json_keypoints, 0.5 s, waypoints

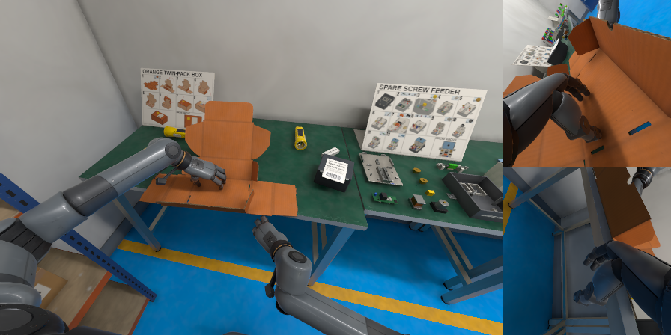R 451 4 732, 53 -15 -84, 57 79 22, 58, tips 17 10 124, 27 84 125, 6 84 125, -16 86 121. L 578 246 820, 26 -1 -97, -10 99 -4, 71, tips 16 -2 123, 27 -89 124, 6 -90 124, -16 -90 121. Base. Head 9 43. Camera 129 12 1354, 72 12 -68, 16 -99 0
{"right": {"points": [387.7, 21.3, 832.2, 428.7, -27.1, 723.1, 473.0, 34.6, 740.3], "thumb": [17.0, 9.6, 123.7], "index": [26.9, 83.6, 124.6], "middle": [5.6, 84.4, 124.6], "ring": [-16.0, 85.5, 121.0]}, "left": {"points": [547.1, 246.7, 935.8, 573.4, 290.7, 818.2, 582.4, 200.4, 821.5], "thumb": [16.0, -2.2, 123.2], "index": [27.5, -89.3, 124.3], "middle": [5.6, -89.7, 124.5], "ring": [-16.5, -90.2, 120.9]}, "base": [0.0, 0.0, 0.000], "head": [0.159, 0.750]}

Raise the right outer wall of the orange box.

{"right": {"points": [404.7, 6.1, 852.2, 446.1, -41.7, 742.6, 491.2, 21.4, 761.2], "thumb": [16.9, 7.8, 123.7], "index": [26.8, 85.0, 124.7], "middle": [5.6, 84.7, 124.7], "ring": [-16.5, 85.3, 121.0]}, "left": {"points": [546.8, 248.1, 923.4, 572.1, 291.2, 805.7, 580.5, 202.8, 808.6], "thumb": [17.0, -4.2, 123.5], "index": [27.4, -89.7, 124.5], "middle": [5.6, -89.2, 124.5], "ring": [-16.9, -90.0, 120.9]}, "head": [0.162, 0.749]}
